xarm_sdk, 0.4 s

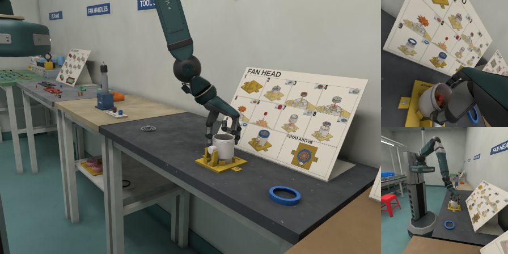R 634 -101 72, 0 -6 -100, 99 -12 1, 42, tips 14 7 124, 15 83 125, 6 45 63. Base. Camera 321 -860 343, 26 93 -27, 97 -26 4
arm.set_servo_cartesian([634.5, -100.6, 71.8, 179.4, 3.2, 83.1])
arm.set_gripper_position(370)
arm.move_thumb(13.6, 6.9, 124.1)
arm.move_index(15.0, 82.6, 124.9)
arm.move_middle(6.1, 44.8, 63.0)
base.move(0.0, 0.0, 0.0)

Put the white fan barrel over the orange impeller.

arm.set_servo_cartesian([633.0, -99.3, 58.5, 179.5, 4.3, 85.1])
arm.set_gripper_position(239)
arm.move_thumb(17.9, 44.0, 117.5)
arm.move_index(18.9, 48.5, 117.1)
arm.move_middle(6.0, 45.5, 63.4)
